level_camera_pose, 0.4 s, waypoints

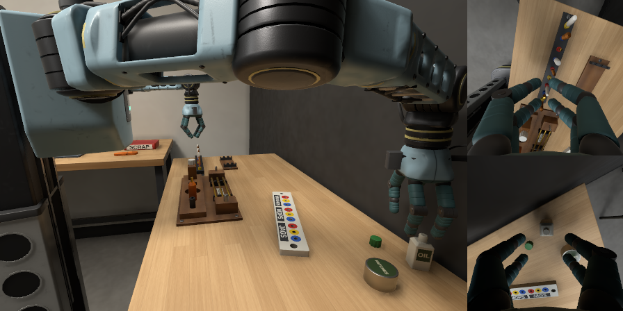R 323 212 371, 6 100 2, -28 4 -96, 58, tips 19 -37 132, 19 37 131, -19 37 131, -19 -36 132. L -180 158 1009, 0 100 0, 90 0 44, 10, tips 19 13 131, 19 -13 130, -19 -13 131, -19 13 131. Base. Camera 309, 0 25 97, 100 1 0
R581553343506600502472504404058t500500500i500500500m500500500r500500500 L455540502500600500590500544010t500500500i500500500m500500500r500500500 B500500500

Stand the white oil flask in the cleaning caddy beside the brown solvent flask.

R580555342494600499473498404057i500501500m500501500 L455540502500600500590500544009i500501500
